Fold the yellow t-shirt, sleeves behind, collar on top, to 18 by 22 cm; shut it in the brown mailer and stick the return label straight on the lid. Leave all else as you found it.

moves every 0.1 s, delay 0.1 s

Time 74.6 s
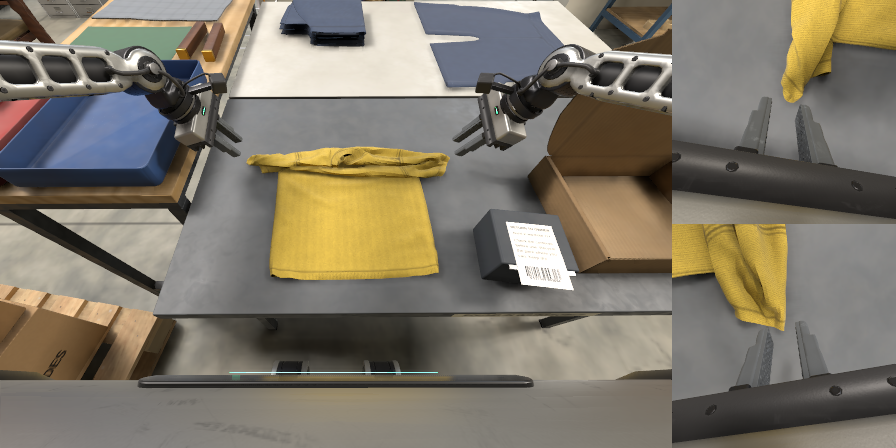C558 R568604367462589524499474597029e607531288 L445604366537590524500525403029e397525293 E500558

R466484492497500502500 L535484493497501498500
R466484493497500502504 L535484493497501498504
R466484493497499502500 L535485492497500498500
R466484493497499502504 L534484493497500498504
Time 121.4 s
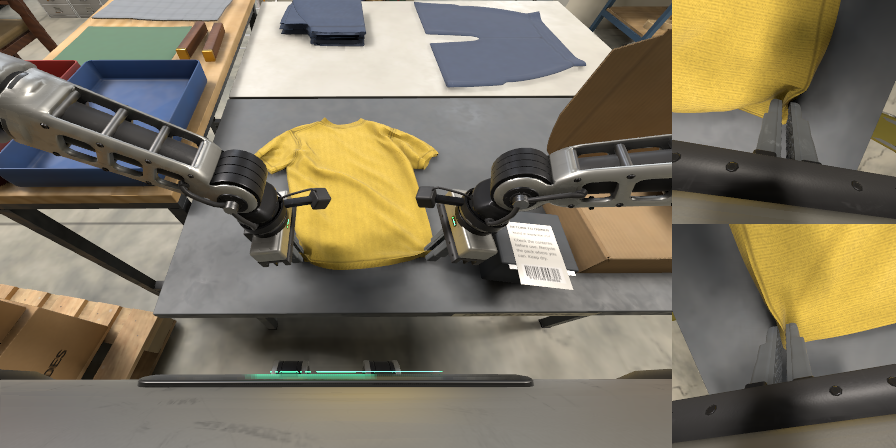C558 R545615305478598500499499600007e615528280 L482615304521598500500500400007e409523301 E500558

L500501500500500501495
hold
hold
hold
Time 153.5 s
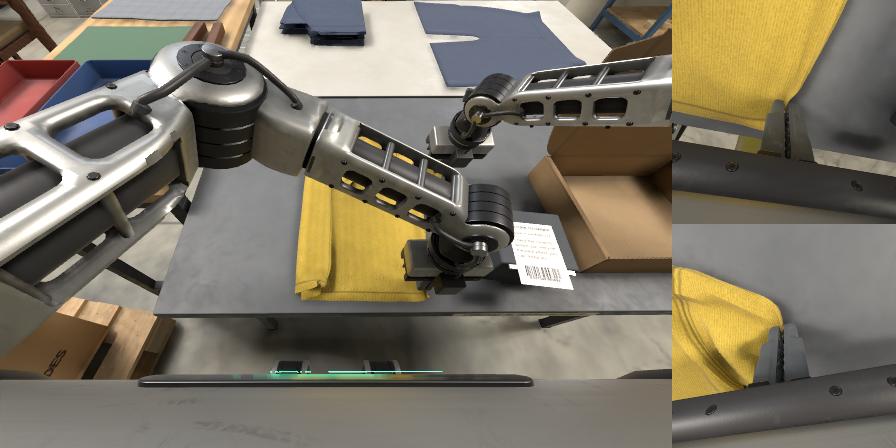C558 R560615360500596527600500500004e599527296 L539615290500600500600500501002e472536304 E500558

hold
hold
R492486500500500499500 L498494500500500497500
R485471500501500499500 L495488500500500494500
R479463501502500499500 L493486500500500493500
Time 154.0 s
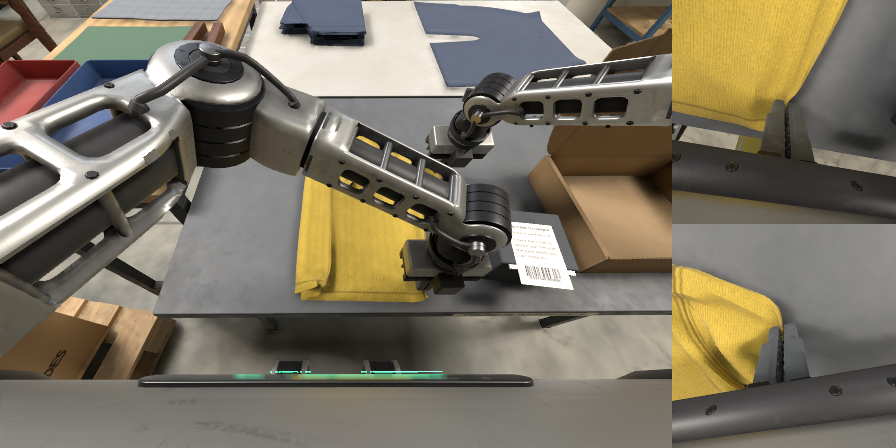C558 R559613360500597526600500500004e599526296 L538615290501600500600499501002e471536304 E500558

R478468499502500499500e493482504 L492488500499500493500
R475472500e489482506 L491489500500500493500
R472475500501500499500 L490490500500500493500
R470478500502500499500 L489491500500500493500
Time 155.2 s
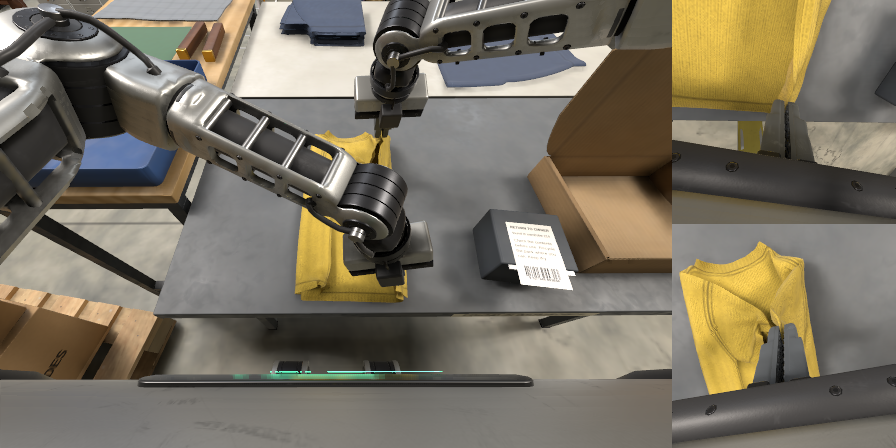C558 R520589360504594534600495501004e577514306 L524606290532595500595468501002e441533309 E500558

R468511500502500499500 L489504500500500493500
R470516500502500499500 L489505500500500493500
R471519501 L490506500500500493500
R473522500502500499500 L491508500500500493500
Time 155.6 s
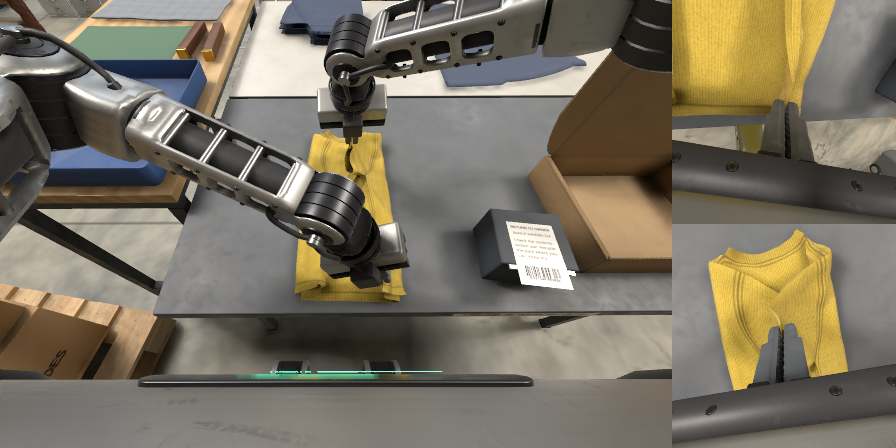C558 R506594360506593536600494501004e563517309 L519607290541591500591459501002e430536308 E500558

R476525500502500499500 L491509500500500494500
R480528500502500499500 L492510500500500494500
R483529500 L494510500500500494500
R490519500501499500500 L497507499500500496500
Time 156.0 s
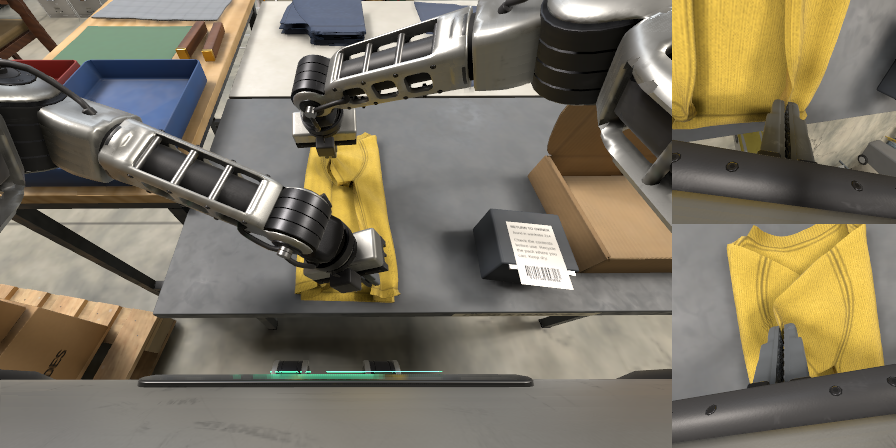C558 R496605360507592538600492500004e551525310 L516610290550587500587450501002e421540305 E500558

hold
R500500500501500500500 L500501500
Le501497501
hold
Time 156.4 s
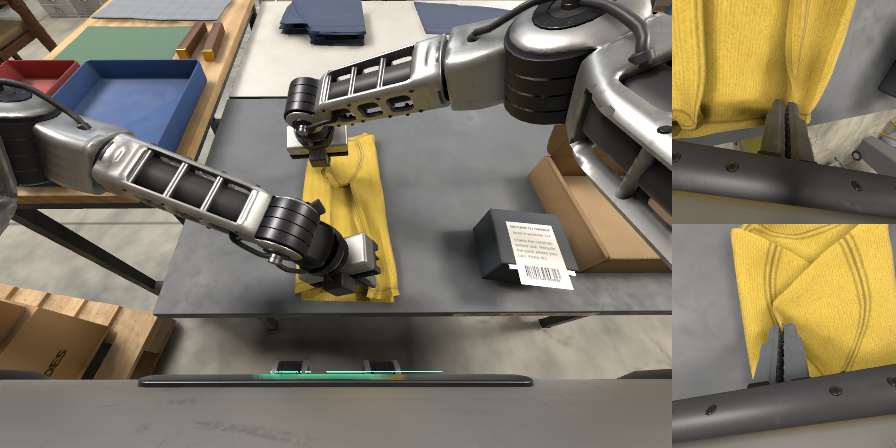C558 R493610360507592539600492501004e548528310 L515612290553585500585447501002e419543303 E500558

hold
hold
R503499502 L499499500
R506499504 L498499500
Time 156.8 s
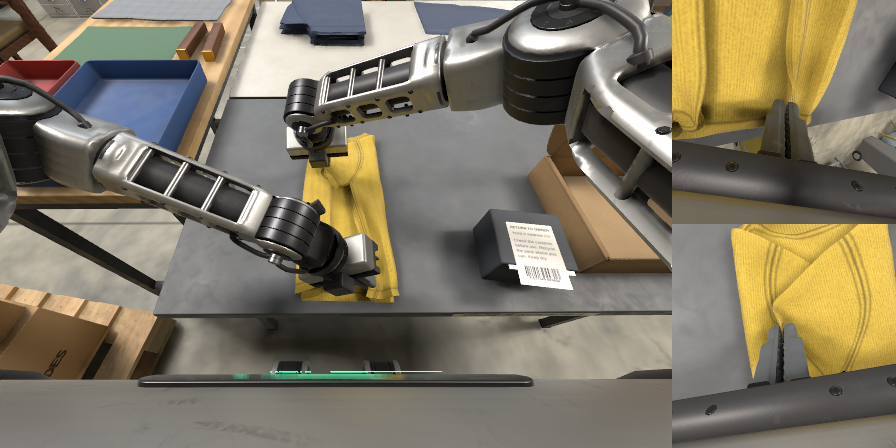C558 R493610360507592540600492501004e548529309 L515613290553585500585447501002e419542303 E500558

R508498504 L497500500
R507499504 L497500500
R507499504 L497500500
R507499504 L498500500
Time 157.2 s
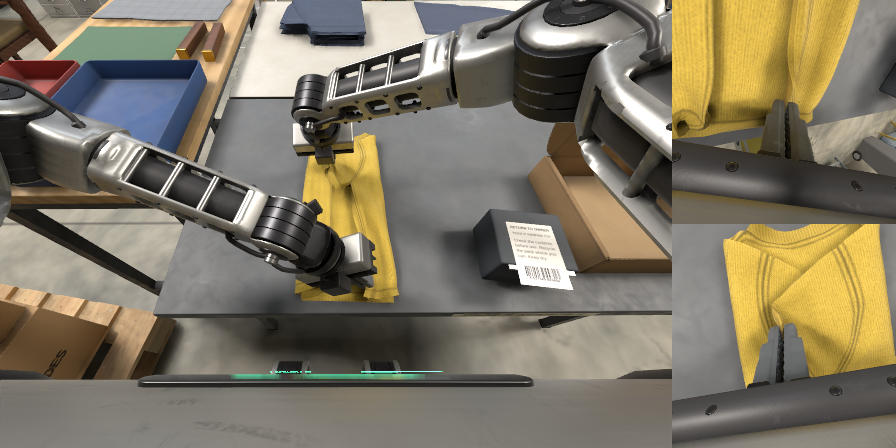C558 R496609362507591540600492501004e550528310 L513612290553585500585447501002e418542303 E500558

R505499502
hold
hold
hold
R503495500
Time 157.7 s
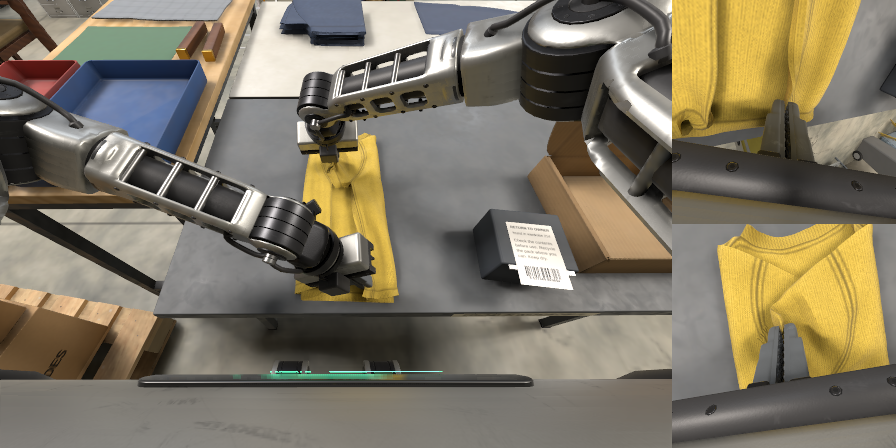C558 R498609362507592540600492501004e551528310 L513612290553585500585447501002e417542303 E500558

R507490500
R509487501
R509487500
R509487500
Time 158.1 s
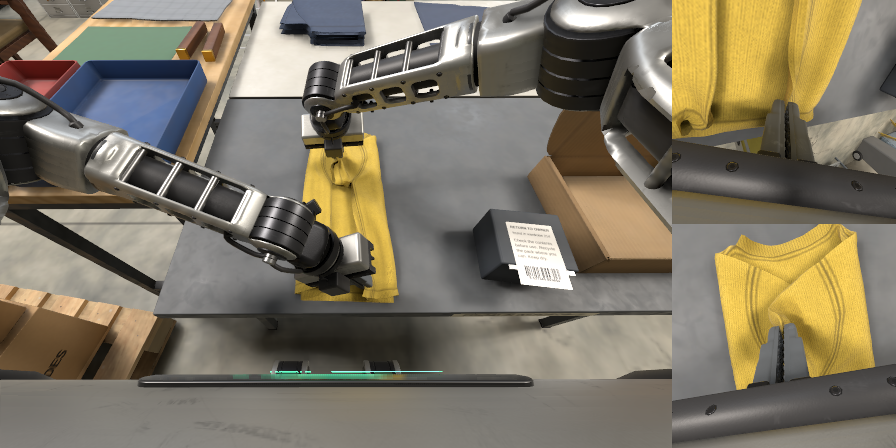C558 R501605362507591540600492501004e554525310 L513612290553585500585447501002e417542303 E500558

R508488500
R509491500
R510495500
R510496500
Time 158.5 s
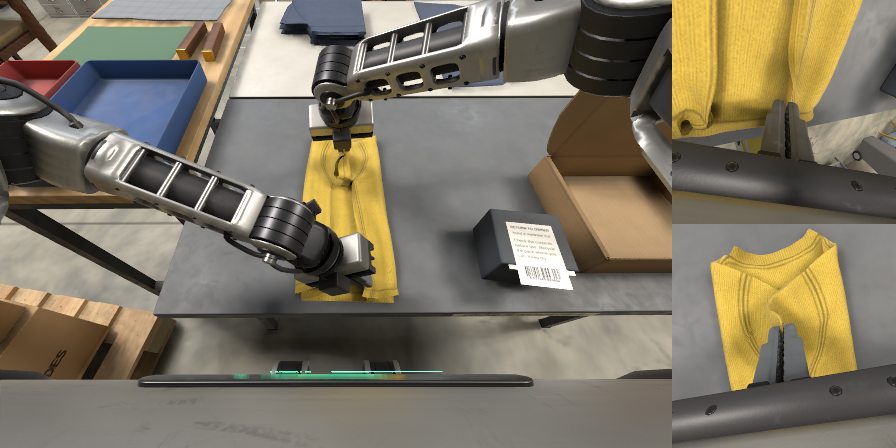C558 R505600362507591540600492501004e559522310 L513612290553585500585447501002e417542303 E500558

R508498500
R500503500
R492508500
R487510500
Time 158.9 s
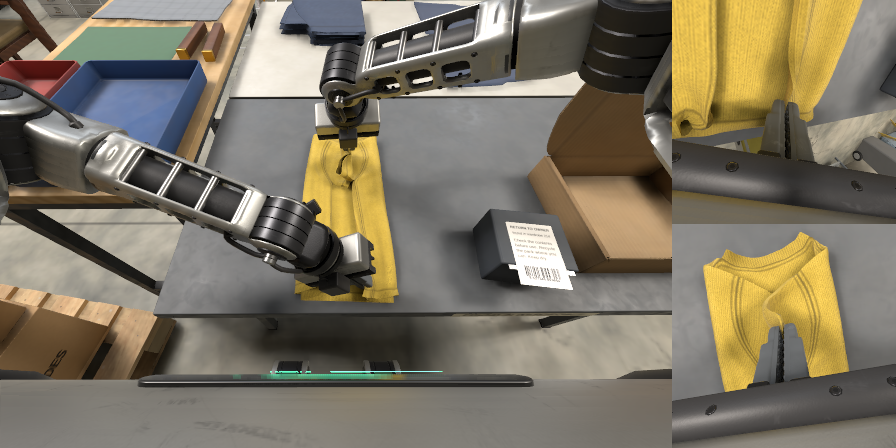C558 R506601362507592540600492501004e561521310 L513612290553585500585447501002e417542303 E500558

R486510500
R489511500
R493512500
R495512500
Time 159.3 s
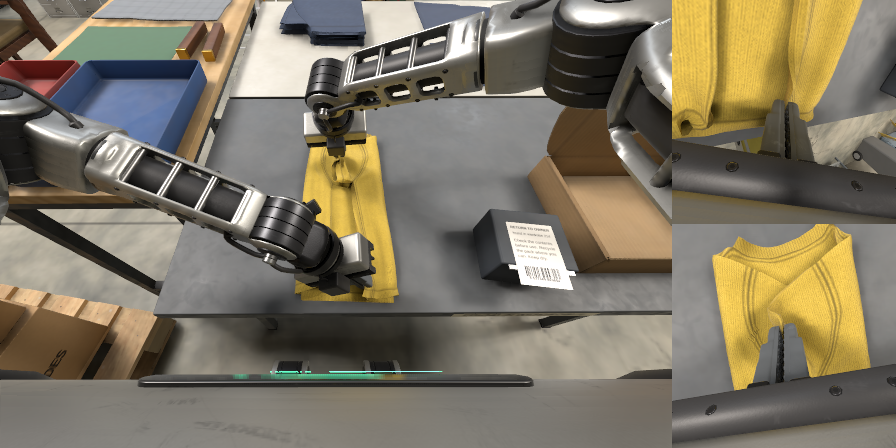C558 R501605362508592540600492500004e556525310 L513612290553585500585447501002e417542303 E500558

R494512500
R496507500
hold
hold
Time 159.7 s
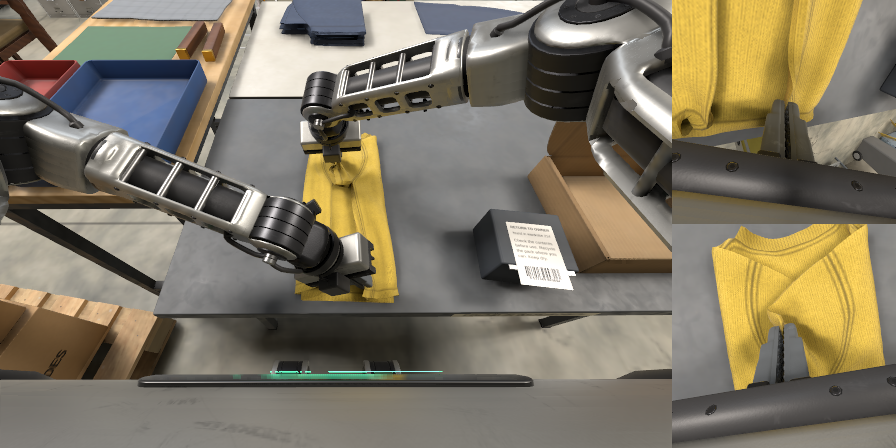C558 R499609362508592540600492500004e553528310 L513612290553585500585447501002e417542303 E500558

hold
R496500499 L499500500
R492501498
R490501498e489500500 L499499500
R492500498500500500506e491499500 L499499500500500499510
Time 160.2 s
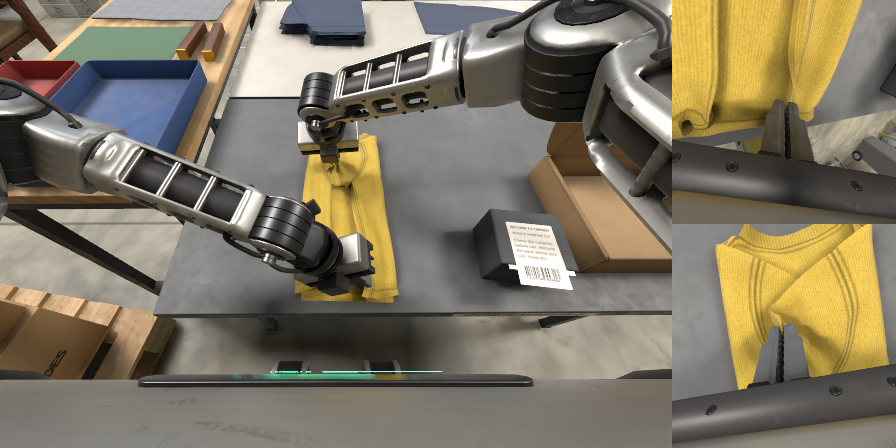C558 R498609362507592540600492501004e552528310 L513612290553585500585447501002e417542303 E500558

R494499499e494500500 L499498500500500499507
R497499499500500500514e496498500 L498498500500500500508
Re498498500 L498498500
R499499500 L497498500500500500506
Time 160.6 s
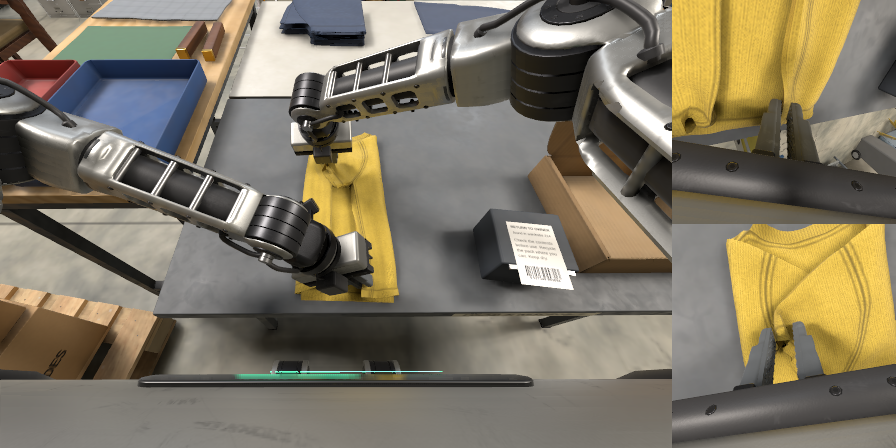C558 R495609361508592540600492501020e549528310 L512612290553585500585447501014e416541302 E500558

R496496500 L494496500
R494494499 L491495500
R493493499 L489494500
R493492498500500500503 L488493500
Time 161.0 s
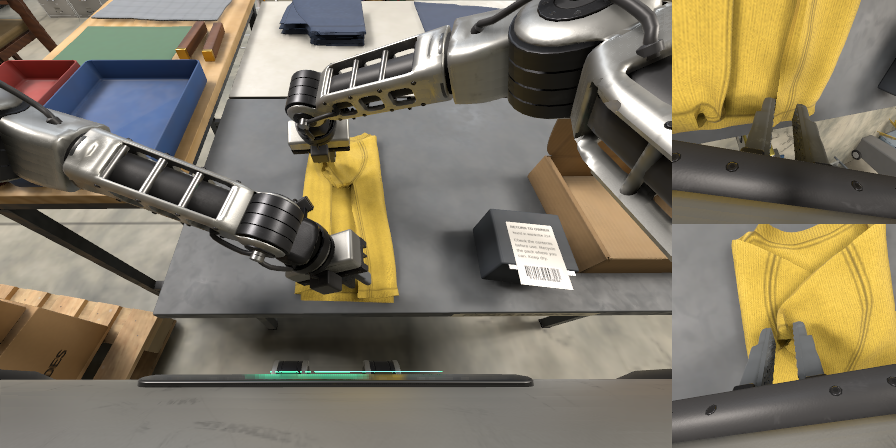C558 R494608361508592540600491501020e548527310 L510610290553585500585447501020e413540302 E500558

R497487497 L485489501e486483496
R501484495 L482484503500500500503e482478494
R504482494 L481481503
R504481494 L481481503
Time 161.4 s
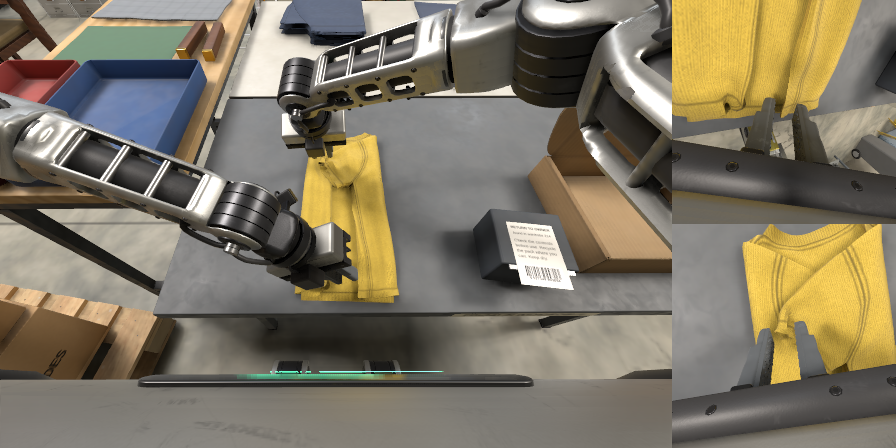C558 R492602360508591540600492501023e548524310 L503605290553585500585447501023e407534299 E500558

R503481494 L480481503
R503483494 L482482503
R502490496 L489489502
hold
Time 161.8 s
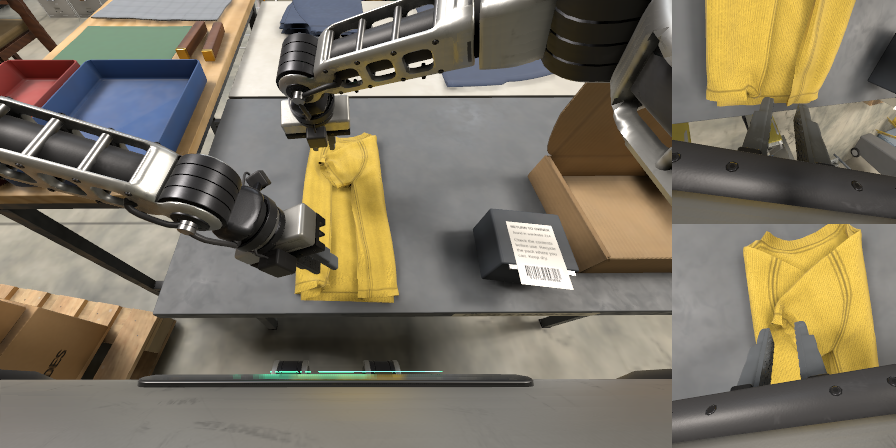C558 R494594357507591540600492501023e552518309 L495597291554584500584446501023e398526294 E500558

hold
hold
R507499491500493500500 L495500499503506501503
R514499483500487500505 L491499499506512502505e499488498
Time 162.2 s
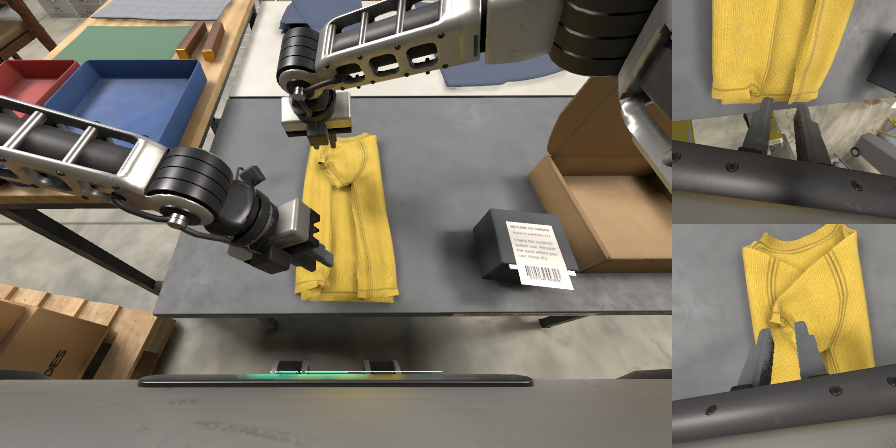C558 R494594357508592540600492501023e552517309 L494596292553585500585447500023e397525293 E500558

R519498479500485500500 L490498500508514502500
R518499479499484500500 L491498500508514502500
R517499479499484499500 L490499500508514502500
R517499479500484499505 L490499500508514502505
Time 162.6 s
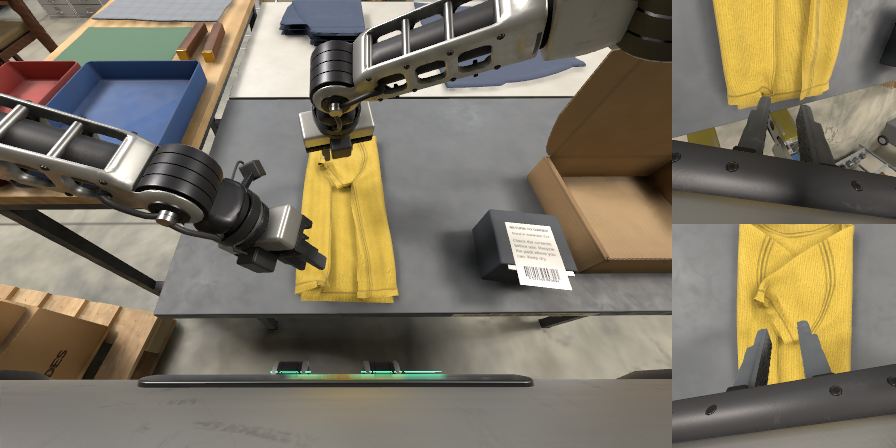C558 R501593349499592540597492522028e565514308 L490596291551586499584450479028e396521292 E500558

R517499478500484500500 L489499500508514502500
R518499478499485500503 L490498500508514502503
R518499479499485500500 L490499500508514503500
R517499479500484500500 L490499500508514503500
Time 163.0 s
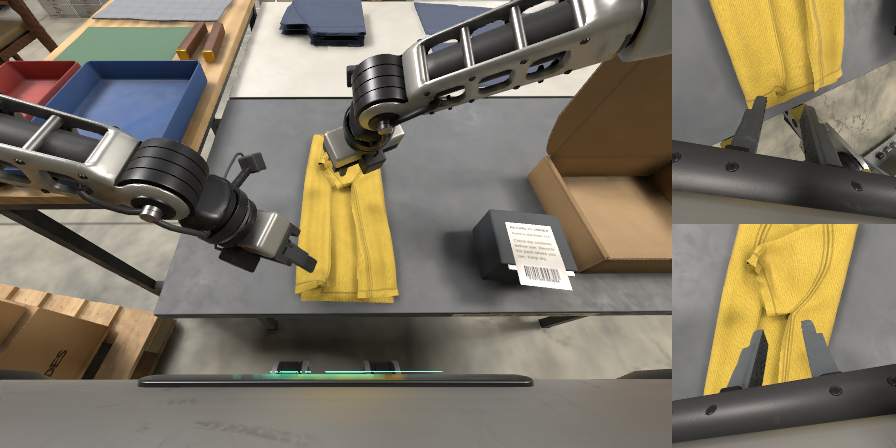C558 R508593339490592539589491544036e577511305 L486595291548588499578456456036e393518289 E500558

R518499478500484500500 L490499500508514502500
R518499478500485499505 L490498500507514502506
R517499478499485499500e524494485 L490498500507514502500
R517499478499484500503e524494483 L490499500508514502500e492502491
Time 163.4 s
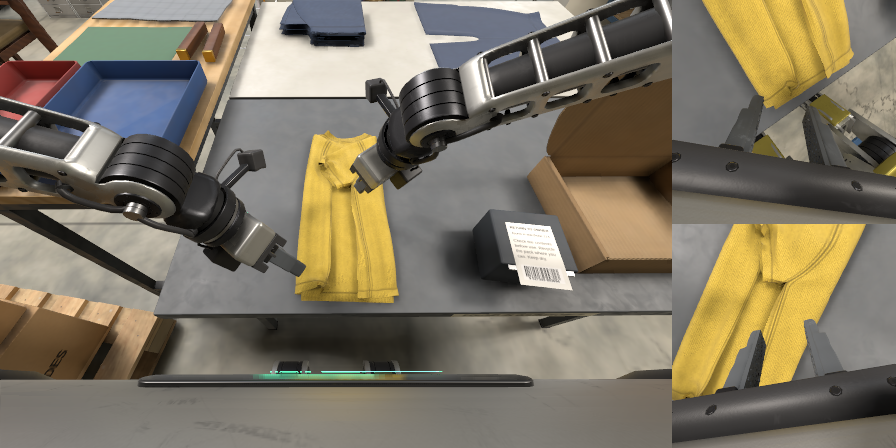C558 R516592330482592536577491563041e590510300 L482595291545589500568465436042e391516287 E500558

R518499478499484500500e527497481 L490499500508514502500
R517499477500485500500e527505481 L491499500508514502500
R509504475500484500500e522511486 L498502499508514502500
R501508472500484499500e512511493 L506506497508514502503
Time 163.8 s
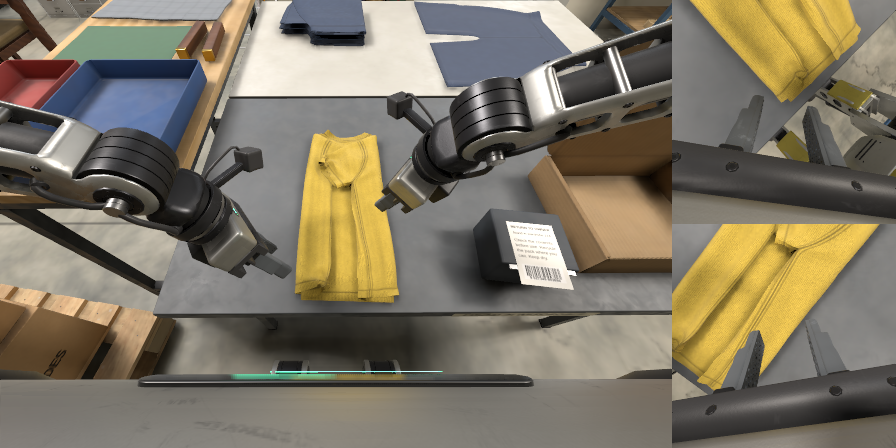C558 R523591320474592530560491580044e601509292 L477594291543590501554476419042e388515283 E500558

R497509471500484499500 L510507495508515502500
R497510470499483500500e507510496 L510507495508515502500
R498510469499483500500e509515495 L510506495509515502500
R498510469499483500500 L510507495509515502500
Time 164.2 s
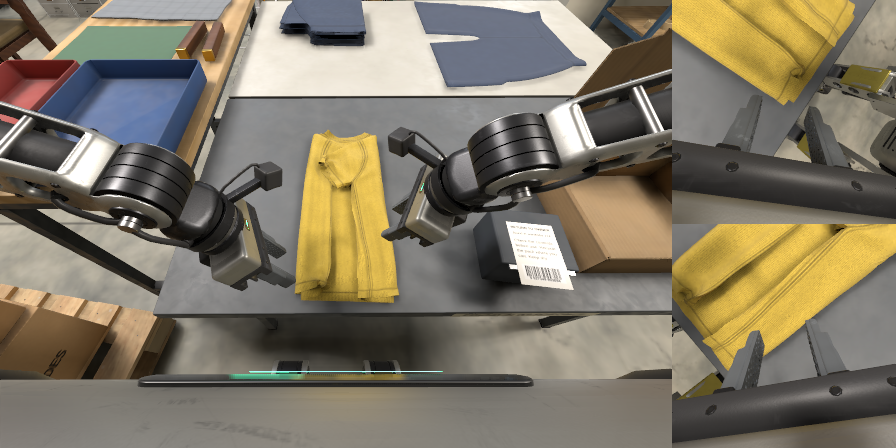C558 R523595308468592523538490592044e606513289 L481596290541591503535488407045e393516288 E500558

R497509470500483500500 L510507495508515502500
R497509470500484500500e505515497 L510507496508515502500
R498510470500484499500e504517498 L510507496509514502500
R499509472499484500500e502510499 L510506496508513502500
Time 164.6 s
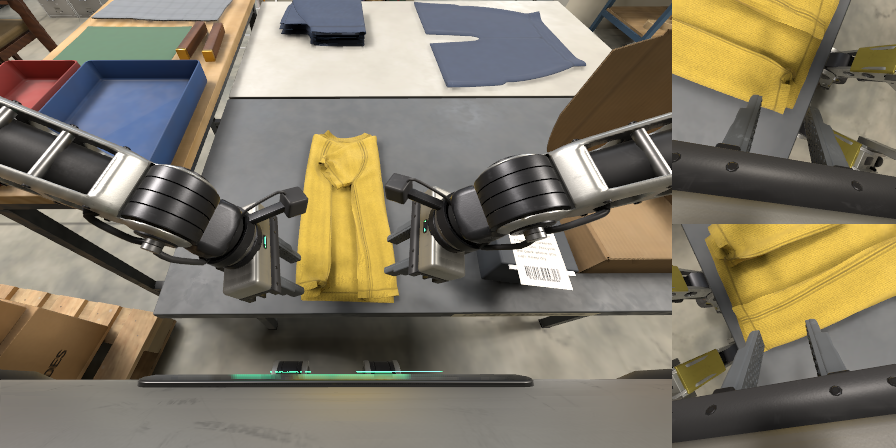C558 R522599295464592514514491599044e608519288 L485599288539592506513501401045e400517294 E500558

R499505482499490500500 L506503497505508501500
L502501499502503501500
hold
hold
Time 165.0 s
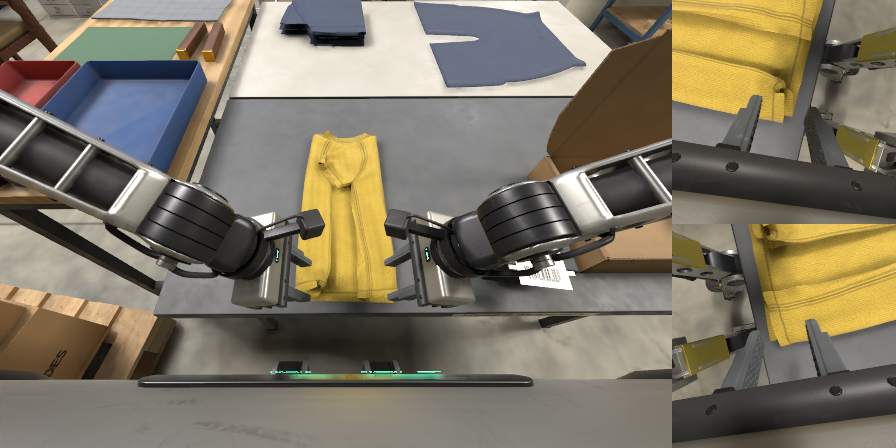C558 R522602287462592508499491600044e608522288 L488601286538592508500509400045e404519298 E500558

R499508499e501512500 L500509500
R499517498 L500517499
R499521499 L501520499
R499519499 L501519499
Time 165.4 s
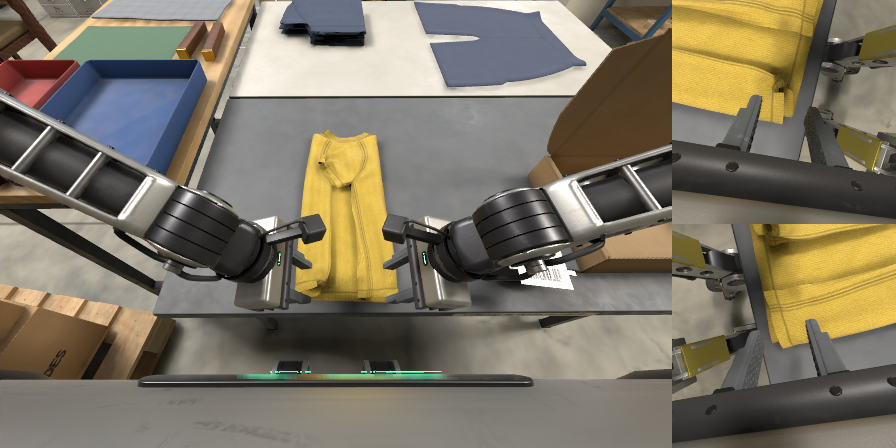C558 R521605286462592508500491600044e608526288 L488604286537592508500509400045e405521298 E500558

R499516499 L501516499e499521499
R499513499 L501513499e496518498
R499512500e500513498 L500512500e498513499
R500511500500500500492e502514496 L500511500500500500491e499511499
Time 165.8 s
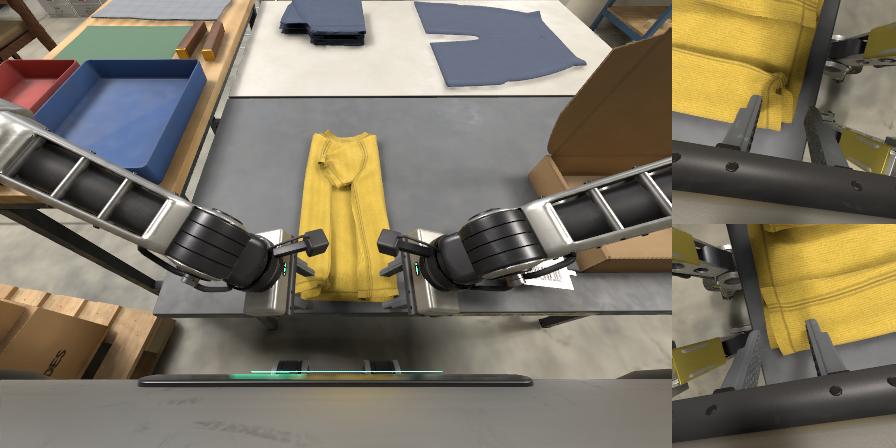C558 R521612286462592508500491600044e607532289 L488612286537592508500509400045e405530298 E500558

R501507501 L501507501e497510498
R500502503501500500490 L500502503500500500492e496506497
R500501504500500500490 L500500504e498501499
R500501503500500500490 L500500504500500500490
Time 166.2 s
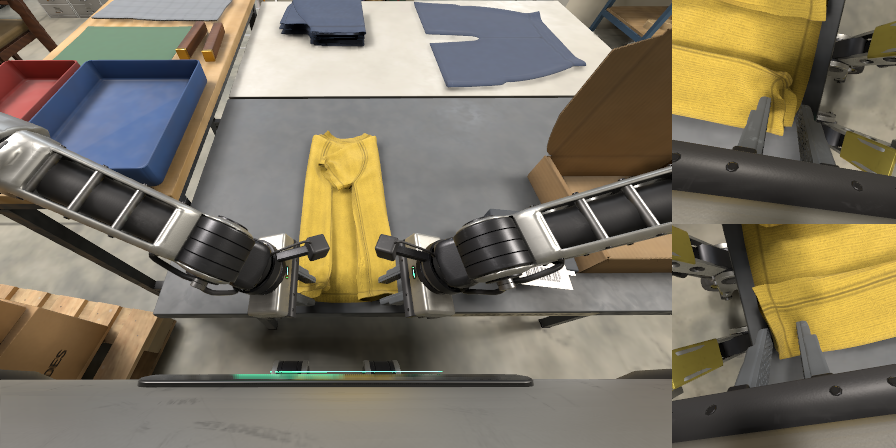C558 R521615287462592508499491600026e607535288 L488615287537592508500509400028e404534298 E500558

R500502504500500500490 L500501503500500500490
R501502503499500500495 L500501503500500500496
R501502502 L500501503
R501502502500500499495 L500501502500500500495
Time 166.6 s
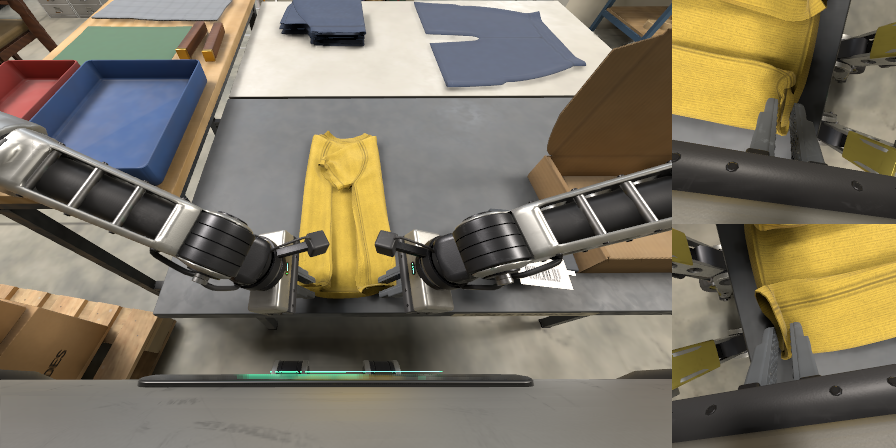C558 R521615288462592508499491600014e607534288 L488615288537592508500509400014e404533298 E500558

L500500502
R500502501500500499497 L500501502499500500497
R501502502 L500501502
R501502502
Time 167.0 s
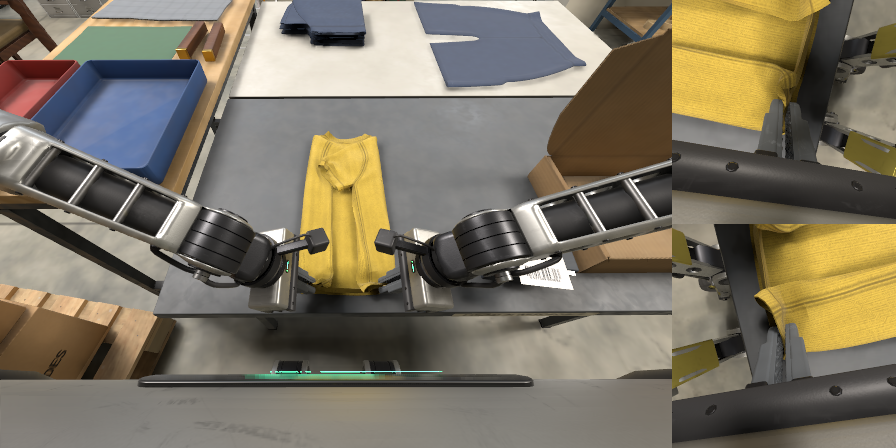C558 R521614289462592509499490600005e607534288 L488614289538592508500509400005e404533298 E500558

R501502502 L500501502
hold
R501502502499501500490 L500500501500500500490
hold
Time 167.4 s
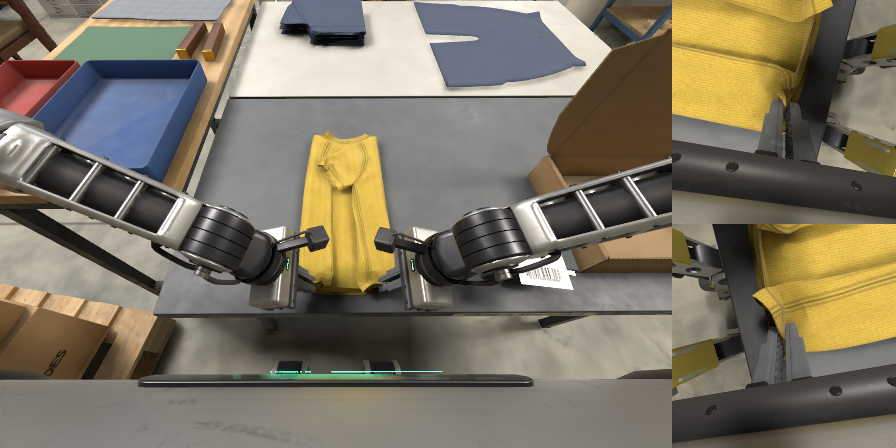C558 R521614289462592508499491600005e607534288 L488614289538592508500508400005e404532298 E500558

hold
hold
R501496503 L500495502
R501491504499500499500 L500490504499500500500
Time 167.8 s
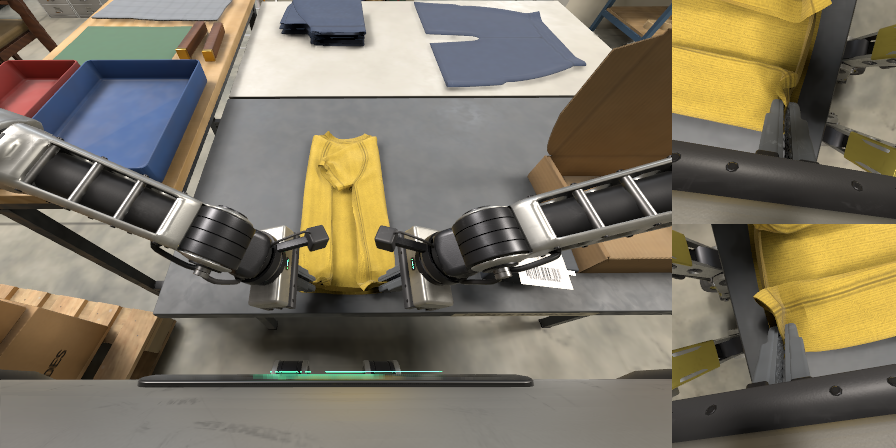C558 R521614289462592508500491600005e607534288 L488614289538592508500508400004e404532298 E500558

R500487504 L500487504498500500500
R499485505499500500500 L500485504
R500483508499500500500 L500482508499500500500
R500480511 L500480511499500500500e500478499
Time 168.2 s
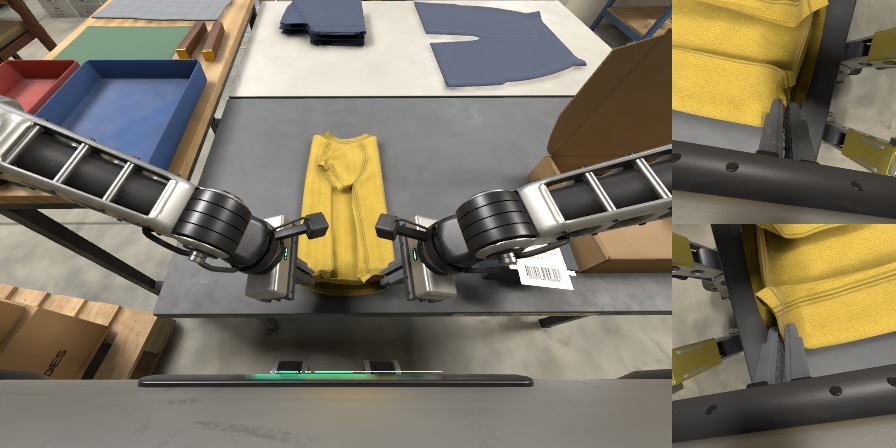C558 R521609291462592507500493600005e608530288 L488609291538592506500507400004e403527297 E500558

R500479512499500500500 L500479513499500500500e501475499
R500479512 L500479512499500500500
R500479513499500500500e500481499 L501479512499500500500
R500478514499500500500 L500479513498500500500
